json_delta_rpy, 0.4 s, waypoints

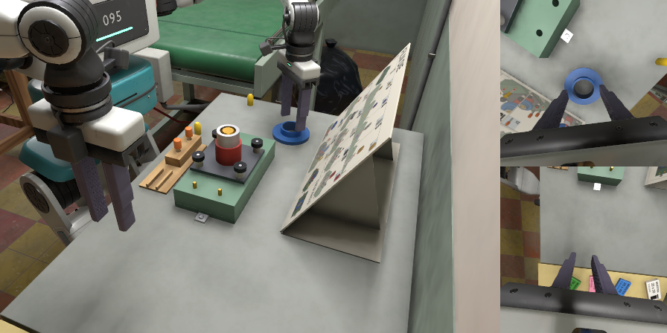R 469 -321 188, 0 0 -100, 99 17 0, 35. L 456 266 51, 0 0 -100, -82 57 0, 71. Base. Camera 836 -555 577, -42 68 -61, 84 54 2

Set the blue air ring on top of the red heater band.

{"right": {"position": {"x": -0.3, "y": 0.3, "z": -0.1}}, "left": {"position": {"x": -0.8, "y": -1.6, "z": -26.3}, "rotation": {"roll": 0.2, "pitch": -0.1, "yaw": -0.1}}, "base": {"forward": -0.1, "left": 0.0, "turn_left": 0.0}}
